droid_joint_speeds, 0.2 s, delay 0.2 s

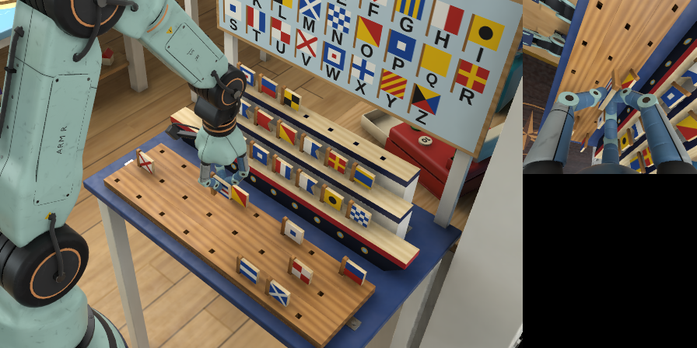R joints -1 7 127 4 32 -2, 362 21 896, 7 5 -100, 100 0 7, 3, tips 0 -13 145, 6 6 143, -6 6 143. Torso joints 214. Base. Camera -236 -592 1733, 55 47 -69, 67 -74 2

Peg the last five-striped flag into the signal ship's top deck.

[0.03, 0.31, -0.87, -0.05, 0.58, 0.03, 0.97, 0.000, 0.000, 0.000, 0.000, 0.000, 0.000, 0.000, 0.000, 0.000, 0.000, 0.000, 0.000, 0.00]
